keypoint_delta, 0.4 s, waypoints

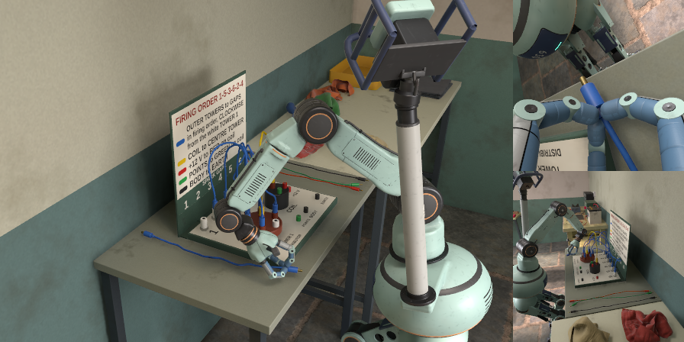R 93 1017 1333, 67 74 5, -74 67 -6, 5, tips 0 -8 130, 11 5 132, -10 3 132. Base. Camera 1048, 0 47 89, 100 0 0

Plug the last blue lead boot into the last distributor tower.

R500491500497503500504496500t500504498i489495493m511496493 B500500500
